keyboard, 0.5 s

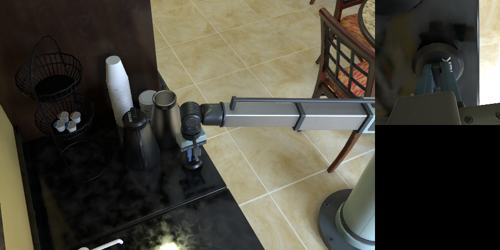R -9 1099 824, 0 100 0, 92 0 39, 13. Camera 1142, -2 75 66, 100 2 0

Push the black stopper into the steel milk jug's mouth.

> a1 r21 w1 x13
